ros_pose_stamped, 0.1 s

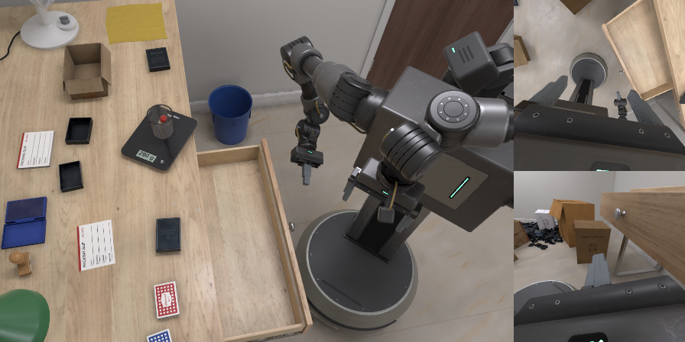R 86 -309 2, 86 50 -14, 52 -80 32, 0. L 381 -70 524, 0 0 -100, 0 -100 0, 110. Camera 861 -81 1276, -47 -26 -84, -56 83 5
right_pose: {position: {x: 0.0862, y: -0.3093, z: 0.0017}, orientation: {x: -0.686, y: -0.312, z: -0.654, w: 0.067}}
right_gripper: {position: 0.0000}
left_pose: {position: {x: 0.3806, y: -0.0702, z: 0.5237}, orientation: {x: -1.000, y: -0.001, z: 0.001, w: 0.000}}
left_gripper: {position: 0.1100}

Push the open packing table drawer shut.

right_pose: {position: {x: 0.1297, y: -0.3093, z: 0.0134}, orientation: {x: -0.726, y: -0.228, z: -0.647, w: -0.049}}
left_pose: {position: {x: 0.3805, y: -0.0699, z: 0.5238}, orientation: {x: -1.000, y: -0.001, z: 0.000, w: 0.000}}
